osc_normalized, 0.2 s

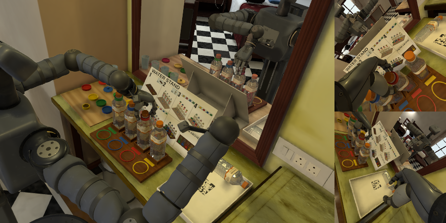R 442 -501 312, 0 0 -100, 82 57 0, 24, tips 15 20 124, 15 74 126, 6 44 74, -10 40 66, -22 39 60. L 508 -129 201, 0 0 -100, -98 22 0, 47, tips 15 -16 124, 24 -78 126, 7 -77 125, -10 -41 61, -22 -40 55. Base. Camera -126 -820 966, 59 53 -62, 71 -70 7

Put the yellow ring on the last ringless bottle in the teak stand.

[0.000, 0.000, 0.000, 0.000, 0.000, 0.000, 0.51, 0.000, 0.000, 0.000, 0.000, 0.000, 0.000, 0.000, 0.000, 0.000, 0.000, 0.000, 0.000, 0.000, 0.000, 0.000, 0.001, 0.006, 0.072, 0.000, 0.000, 0.000, 0.02, 0.000, 0.000, 0.000, 0.000, 0.000, 0.000, 0.000, 0.000, 0.000, 0.000, 0.000, 0.000, 0.000, 0.000, 0.000, 0.000, 0.000, 0.000]
